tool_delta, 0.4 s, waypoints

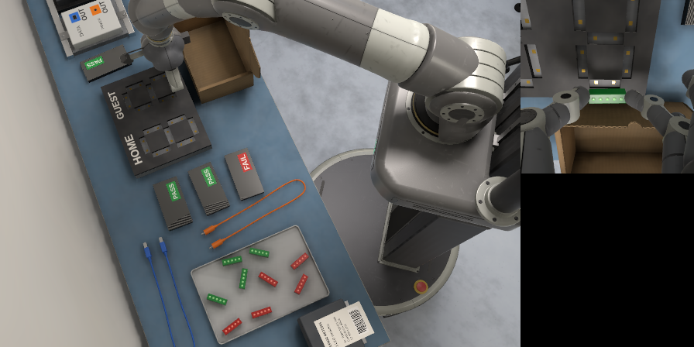R -233 1277 687, -3 100 2, -37 -3 93, 42, tips 0 -34 176, 30 96 176, 0 32 178, -30 96 176. Camera 1365, 0 95 31, 100 0 0

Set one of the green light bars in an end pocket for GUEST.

R501497513500500501485t500508498i500500500m500488497r500500500
